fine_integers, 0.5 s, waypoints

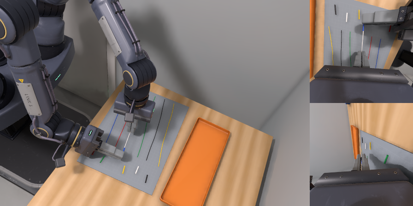R 553 -130 48, 92 21 -34, -33 -8 -94, 3. L 542 -34 51, 3 -17 -99, -98 -19 0, 1. Camera 727 -436 818, -17 56 -81, 89 44 11
55288,-12983,4799,-15852,12624,-8871,321,54231,-3403,5096,23319,-19290,1982,129

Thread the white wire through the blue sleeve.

55289,-13004,4793,-15843,12629,-8859,534,54469,-4295,5173,23428,-19377,1735,470
